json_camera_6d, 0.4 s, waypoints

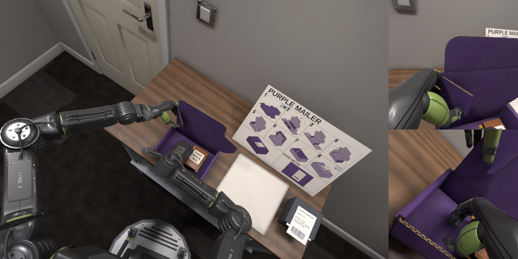R -63 107 984, -3 38 92, 47 -81 35, 24, tips 15 27 124, 24 67 125, 6 67 125, -10 40 66, -22 39 60. L -54 -34 901, 61 55 58, -49 83 -26, 25, tips 13 -29 123, 21 -69 125, 4 -69 124, -13 -66 122, -27 -68 110. Base. Camera 1810, 7 -42 -91
{"right": {"position": [-0.063, 0.107, 0.984], "rotation": [-0.882, -0.444, 0.158, 0.470, -0.810, 0.351], "gripper": 0.024, "thumb": [0.015, 0.027, 0.124], "index": [0.024, 0.067, 0.125], "middle": [0.006, 0.067, 0.125], "ring": [-0.010, 0.040, 0.066], "little": [-0.022, 0.039, 0.060]}, "left": {"position": [-0.054, -0.034, 0.901], "rotation": [0.621, 0.127, -0.773, -0.495, 0.829, -0.262], "gripper": 0.025, "thumb": [0.013, -0.029, 0.123], "index": [0.021, -0.069, 0.125], "middle": [0.004, -0.069, 0.124], "ring": [-0.013, -0.066, 0.122], "little": [-0.027, -0.068, 0.110]}, "base": [0.000, 0.000, 0.000]}

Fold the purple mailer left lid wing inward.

{"right": {"position": [-0.065, 0.112, 0.992], "rotation": [-0.882, -0.442, 0.161, 0.470, -0.811, 0.348], "gripper": 0.028, "thumb": [0.022, 0.023, 0.125], "index": [0.023, 0.067, 0.125], "middle": [0.006, 0.067, 0.125], "ring": [-0.010, 0.040, 0.066], "little": [-0.021, 0.039, 0.060]}, "left": {"position": [-0.047, -0.035, 0.903], "rotation": [0.621, 0.125, -0.774, -0.493, 0.830, -0.262], "gripper": 0.017, "thumb": [0.016, -0.035, 0.122], "index": [0.021, -0.065, 0.124], "middle": [0.004, -0.067, 0.124], "ring": [-0.013, -0.064, 0.121], "little": [-0.027, -0.066, 0.110]}, "base": [0.000, 0.000, 0.000]}
